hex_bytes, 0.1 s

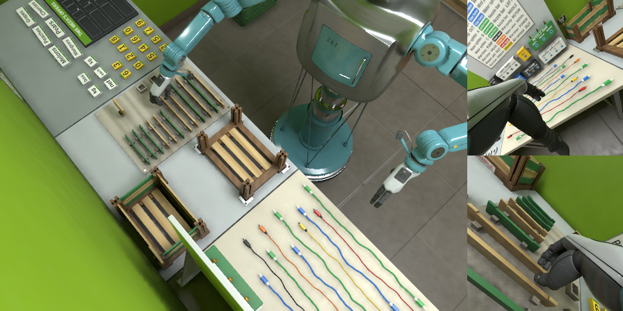R -281 1446 841, 0 100 1, -76 0 -65, 15, tips 15 31 124, 24 62 125, 6 62 125. L 494 1257 400, 0 100 0, 64 0 77, 96, tips 15 12 123, 21 -106 124, 4 -106 125. Base. Camera 1476, 0 92 38, 100 0 0

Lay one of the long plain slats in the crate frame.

800800800800800800E6C8018208008037DC8038007E1800800800800800800800000800800800800800800800800800800800800
